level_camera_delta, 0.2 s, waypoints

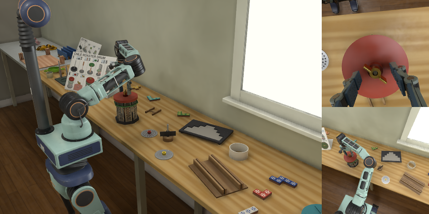R -242 753 1915, 0 100 0, -73 0 68, 63. Base. Camera 1809, -1 42 91, 100 2 0

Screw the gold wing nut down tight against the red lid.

R500500500500479500500 B500499500
